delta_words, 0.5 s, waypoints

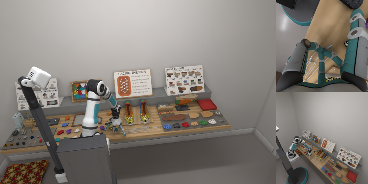R -260 1171 1222, -8 99 -9, 31 11 94, 1, tips 0 -9 134, 101 -33 138, 7 8 133, -4 3 134, -101 -32 138. Base. Camera 1203, -3 53 85, 100 5 0

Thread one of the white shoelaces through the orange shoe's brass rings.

R right 30 up 40 near 30 tipaway 4 tipright 4 close 1t500503497i498500500m498498498r502499498l499500499 B500500500
